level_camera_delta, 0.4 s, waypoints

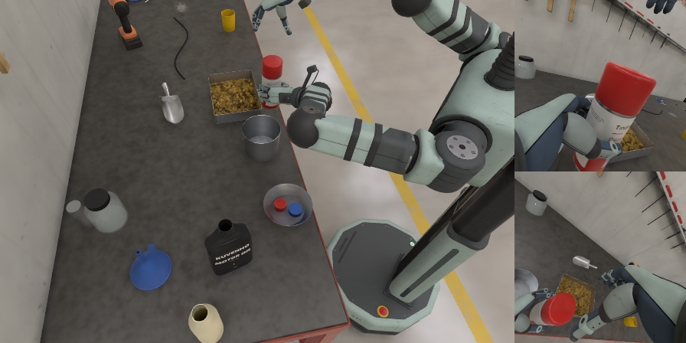R 38 527 884, 1 100 0, -97 1 26, 81, tips 13 -10 103, 17 87 105, 3 89 105, -10 90 102. L 43 724 880, -24 36 90, 97 0 26, 60, tips 11 -5 105, 17 -78 107, 3 -77 105, -11 -77 102. Camera 910, -1 81 59, 100 1 0

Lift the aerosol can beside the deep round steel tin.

R505618494501499501500t500500500i500501500m500500500 L500499500500500500486t503464493i500510502m501514498r501508500
